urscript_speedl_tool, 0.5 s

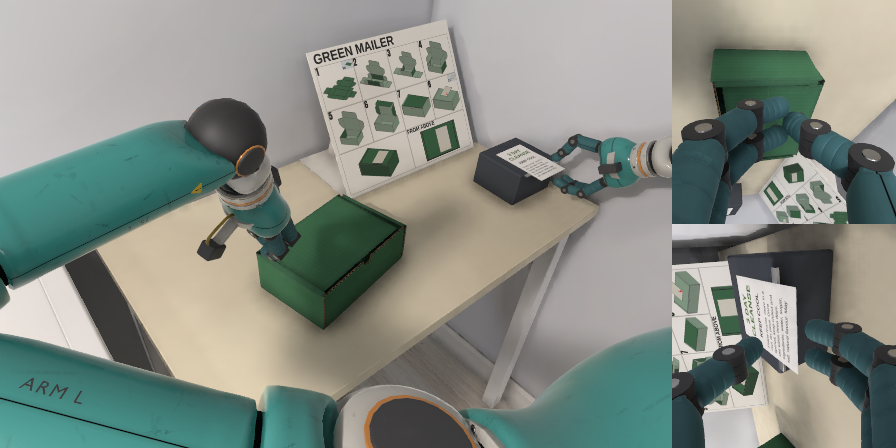R 448 521 808, -48 56 67, 32 83 -46, 30, tips 0 -24 145, 12 23 147, -12 23 147. L -83 435 491, 5 90 43, -80 -22 55, 0, tips 0 8 145, 12 -4 147, -12 -4 147. Base. Camera 617, 1 64 77, 100 -2 0

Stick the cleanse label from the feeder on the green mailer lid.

speedl(in_tool([0.000, 0.003, 0.052, 0.00, 0.01, 0.01]), a=5) # right
rq_move(195) # right
set_thumb([0.000, 0.000, 0.000]) # right
set_index([0.000, 0.000, 0.000]) # right
set_middle([0.000, 0.000, 0.000]) # right
speedl(in_tool([0.000, 0.000, 0.000, 0.00, 0.00, 0.00]), a=5) # left
rq_move(255) # left
set_thumb([0.000, -0.057, -0.042]) # left
set_index([0.000, 0.051, -0.032]) # left
set_middle([0.000, 0.051, -0.031]) # left
set_base([0.000, 0.000, 0.000])
